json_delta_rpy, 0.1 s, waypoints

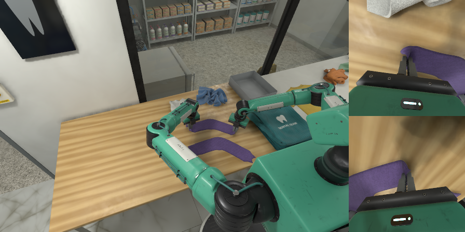R 566 -146 20, 0 0 -100, -79 -62 0, 3. L 686 127 19, -1 -1 -100, 7 -100 1, 4. Base. Camera -24 441 990, 64 -19 -74, -30 -95 -2

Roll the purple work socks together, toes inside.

{"right": {"position": {"x": -10.1, "y": 0.5, "z": 38.2}, "rotation": {"roll": -0.4, "pitch": -0.1, "yaw": 0.1}, "grip": 0.00}, "left": {"position": {"x": -10.0, "y": -0.6, "z": 39.1}, "rotation": {"roll": 0.2, "pitch": 0.1, "yaw": -0.2}, "grip": 0.06}, "base": {"forward": -0.5, "left": -0.2, "turn_left": 0.0}}
